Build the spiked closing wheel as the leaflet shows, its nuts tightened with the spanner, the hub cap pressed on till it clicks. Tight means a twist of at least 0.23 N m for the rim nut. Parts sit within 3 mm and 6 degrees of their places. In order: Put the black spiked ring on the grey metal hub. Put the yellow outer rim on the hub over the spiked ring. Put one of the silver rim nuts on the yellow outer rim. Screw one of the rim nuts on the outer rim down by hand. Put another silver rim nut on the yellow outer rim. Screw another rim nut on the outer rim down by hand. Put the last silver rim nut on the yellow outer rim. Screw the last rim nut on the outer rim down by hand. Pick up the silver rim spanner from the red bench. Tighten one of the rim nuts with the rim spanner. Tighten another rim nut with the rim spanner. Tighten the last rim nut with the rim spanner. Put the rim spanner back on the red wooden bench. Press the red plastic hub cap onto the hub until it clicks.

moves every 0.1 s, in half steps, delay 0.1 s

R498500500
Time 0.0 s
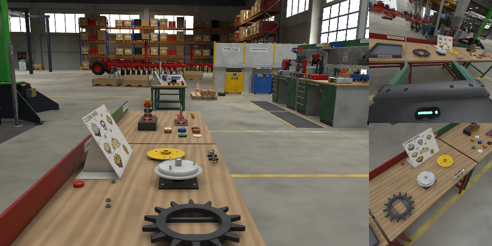C511 R704531432407516532527471592110e710458362

B501499500
B503497502
B505493504
B508489506
B511486507
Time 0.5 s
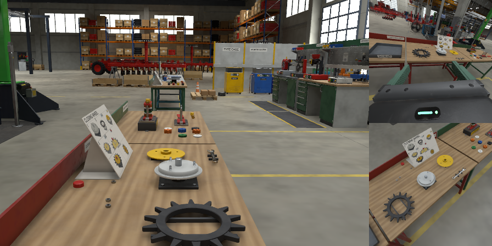C511 R703531435406516531526471592110e710458364

B514483509
B517479511
B520476513
B522473514
B525470516
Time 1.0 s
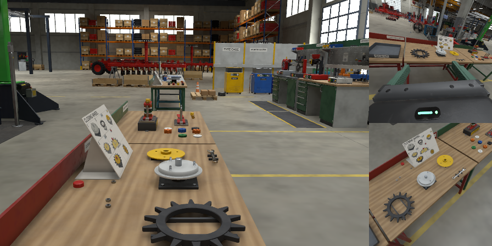C511 R699531450405516527522471593110e709458378

B527467517
B529464519
B531462520
B534459522
B536457523
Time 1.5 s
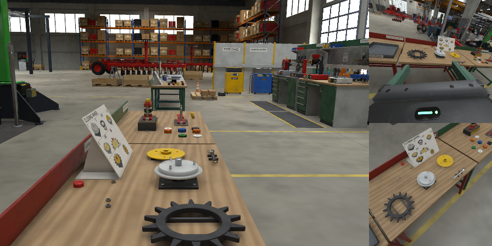C511 R692531475403516521516471595110e707458403

B538455524
B539453525
B541451526
B542449527
B544448528
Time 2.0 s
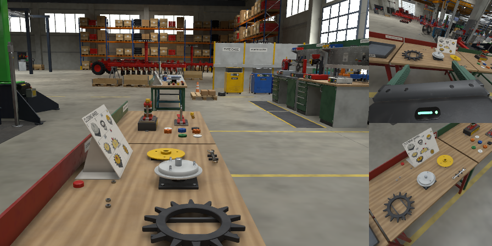C511 R678531507402516511506471596110e700458437

B545446529
B546445529
B547445530
B547444530
R496498497 B547443530
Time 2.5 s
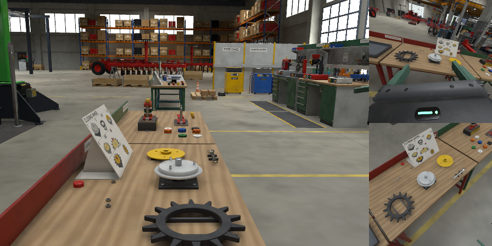C511 R659531544401516500496471596110e689458475

B548443531
B548443531
B548443530
B548443530
B547444530
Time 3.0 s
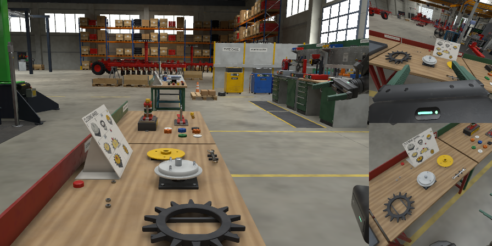C511 R635531579402516489484471595110e672458515

B546445530
B546446529
B545446529
B544448528
B542450527
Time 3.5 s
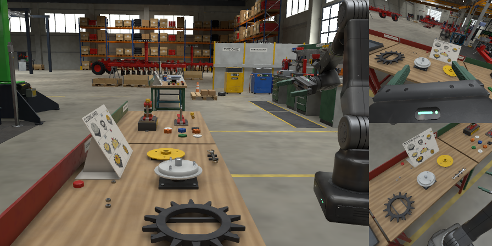C511 R607531610404516477474471592110e652458551

B541451526
B539453525
B537455524
B535457523
B533459521
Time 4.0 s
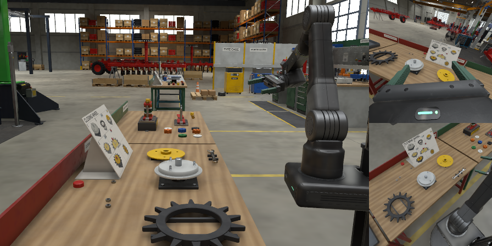C511 R581531634406516468465471589110e631458580

B531462520
B529465519
B527468517
B525470515
B522473514
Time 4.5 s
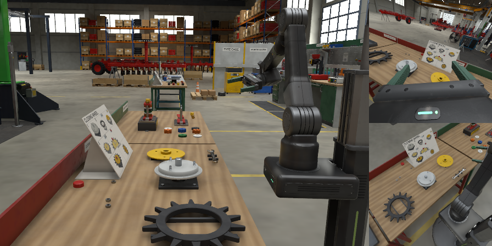C511 R560531650409516462459471586110e613458601

B519477513
B516480511
B513483509
B511486507
B508490505
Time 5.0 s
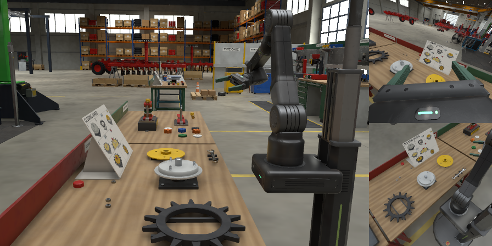C511 R547531659411516458455471585110e601458613

B505494503
B503497502
hold
hold
hold
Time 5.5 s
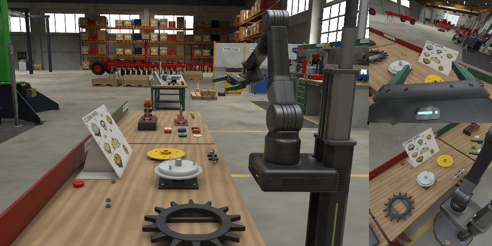C511 R544531661411516457454471584110e598458616

R479508492497498495460
R455520482494494489460
R432530471493490484460
R420536463494488480460
R415540456492488478464
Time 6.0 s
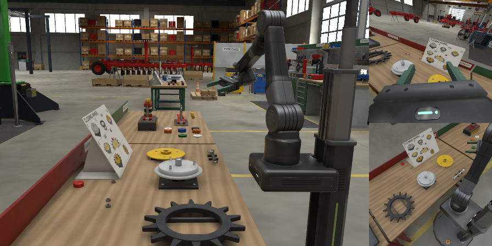C511 R533536657415522451447480582072e594458616

R417540450492488478500
R420540444497488477500
R420538442499488477500
R425538437499490477500
R428540436498490479500
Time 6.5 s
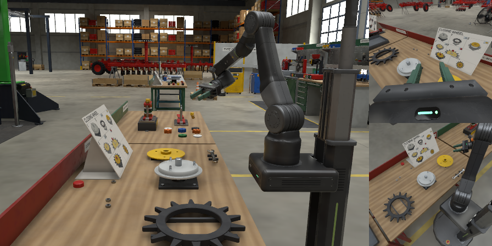C511 R511547642428536440435496576046e581460615

R431540430500490480500
R434538427502490480500
R438536424504490480500
R443536421504490480500
R448536417506492483500
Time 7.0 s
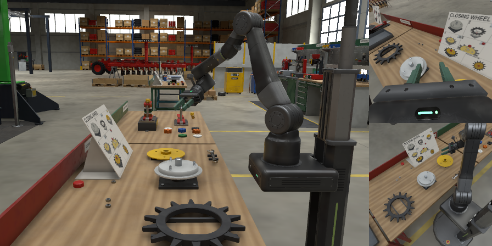C511 R492558623443550434428509569046e568461609

R450536416507492485500
R453534412507490485500
R455534411507490485500
R460532410509492488500
R464530407511492488500
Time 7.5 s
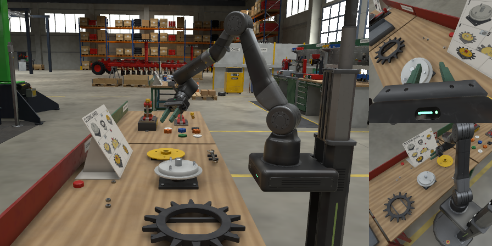C511 R479568599458561433424516563046e556463600

R471530404510492490500
R474530402510492492500
R477530403510492492500
R482528402510492492500
R486526401511492494500
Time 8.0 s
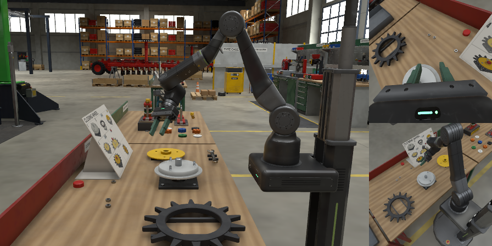C511 R471577573469571437421518559046e548465587

R488524399511492496500
R493524398511494498500
R497526399508494500500
R501524398508492500500
R503524398508492500500
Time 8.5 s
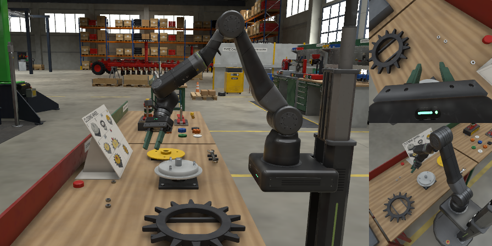C511 R468585545476578442417515555046e543466572

R509522400508492502500
R513524401507492504500
R517524399507492504500
R521524400505492503500
R525526401505492505500
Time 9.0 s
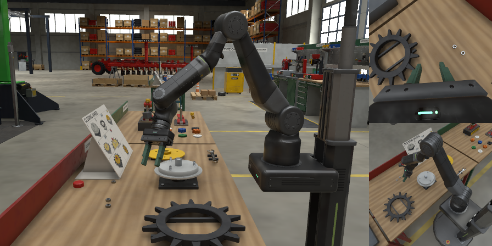C511 R471592517479582447413509549046e541469556

R527526403505492505500
R532528405503492507500
R534530407501492506500
R537530414501494506500
R535530423501494506500
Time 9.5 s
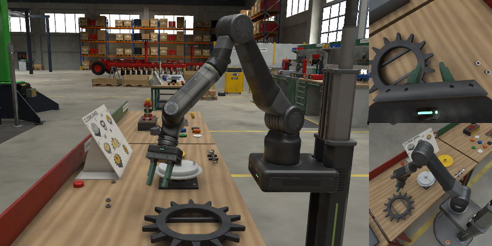C511 R479600490479583448409503542046e542473539

R528524443501494504500
R520514463500496502500
R512504482
hold
hold
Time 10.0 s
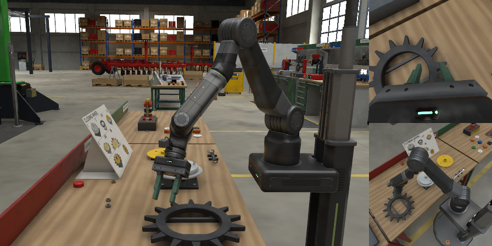C511 R484605479478583448408500539046e544477529

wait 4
R504496503
hold
hold
R502498502
R501500504
R501506515500502500500
R501514525500504500500
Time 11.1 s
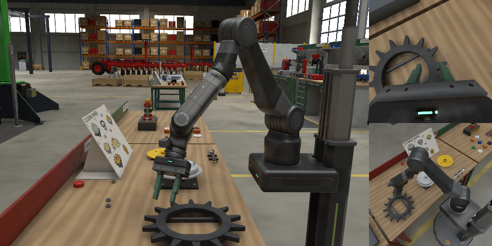C511 R484605479478583448408500539046e543477530

R500524518500504502500
R500532508
R502536502
R502534502
R504530503
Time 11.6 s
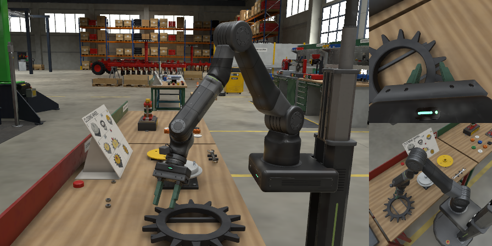C511 R484613482476582449409500541046e539481529

R504524503500500500500
R502514502
hold
hold
R502498500500500500460
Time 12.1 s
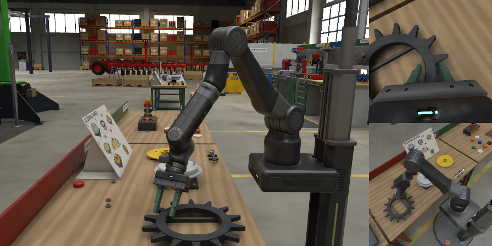C511 R484618482476583449409500541046e536484528

R502498500500500500460
R502498502500500500460
hold
hold
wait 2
R502498500500500500460
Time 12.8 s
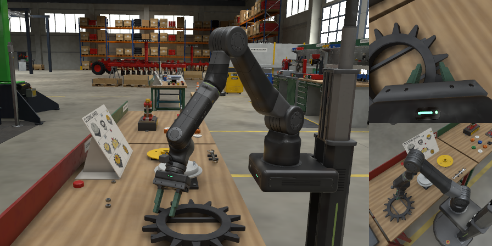C511 R484618482477583449409500541044e536484528

R502498500500500500473
hold
hold
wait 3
R504474503
R503448505
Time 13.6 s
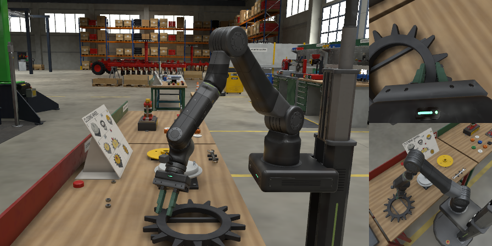C511 R484618482477583449409500542027e536484527

R502418511
R499402524
R495402544
R493416564
R489436583
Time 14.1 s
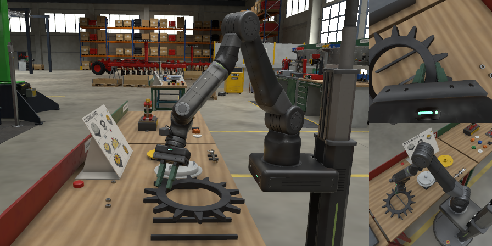C511 R483596489476583449409499541027e547471536

R486456595
R486476603498500498500
R486488607
R486496607
R486496607500500498500
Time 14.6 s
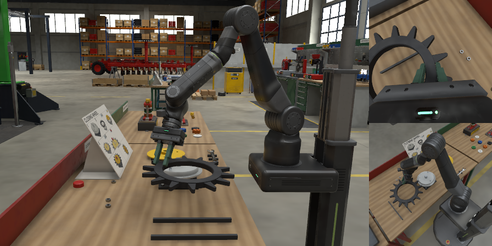C511 R479588516477583449409499540027e550465552

R486496607
R486498607498500500500
R486498607
R486498607498500498500
R486498607
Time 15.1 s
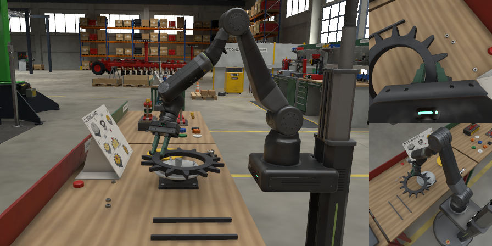C511 R474588545477582449408498539027e546465567

R486498605
R487498601
R487496591500500498500
R491496570
R496498546
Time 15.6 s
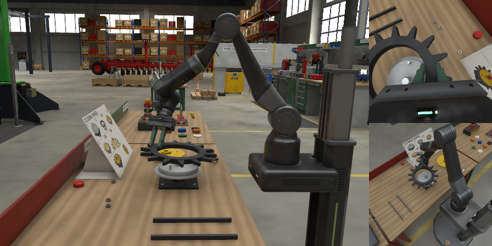C511 R470588572477583449408499539027e542467580

R499498522
hold
R502496498
R502496498499500496500
hold
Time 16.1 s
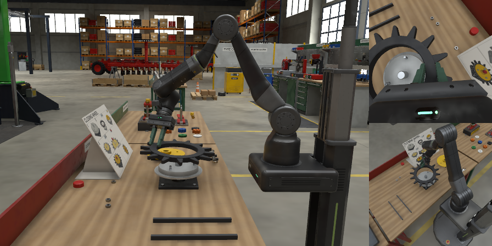C511 R469588576477583449408498539027e541468583

R504496499497500495500
hold
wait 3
R502496498
R503498496
hold
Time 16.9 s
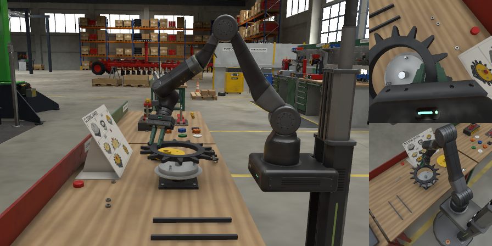C511 R470588576478583448408500539027e541469584

hold
hold
R507512504498502498500
R509530508498506498500
R510542512498506500500
R510542512498506500500
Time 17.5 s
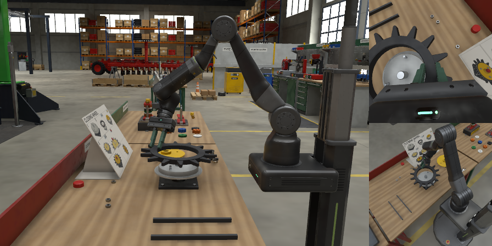C511 R470592576476583449409499541027e539470584

R511534508
R507526504498502498500
R504520501
R504518501
R504514501
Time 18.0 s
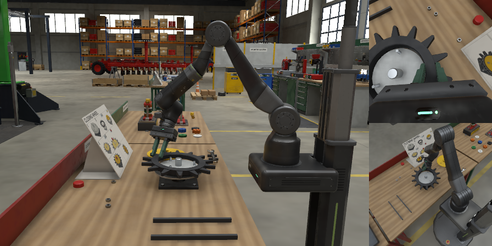C511 R471602578473582450410498544027e534474587

R502514498500500500510
R502508498500500500507
hold
hold
hold
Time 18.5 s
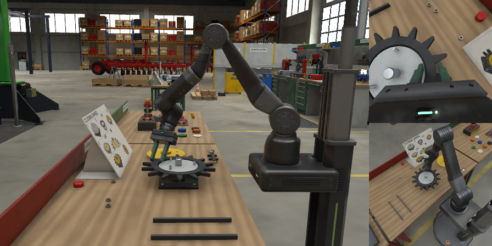C511 R471605578473582449410498544037e532476588

hold
R502500498
hold
hold
hold
R502476502
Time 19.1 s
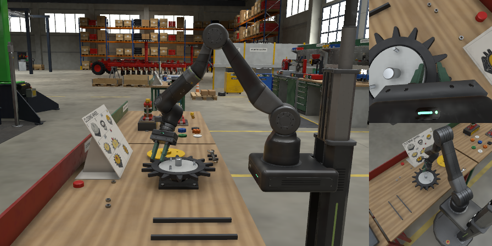C511 R472605578474582449410498544034e532476588

R502454511500500500540
R505446536500502500540
R505452564500502500540
R506472587500502500540
R508490598500504498536
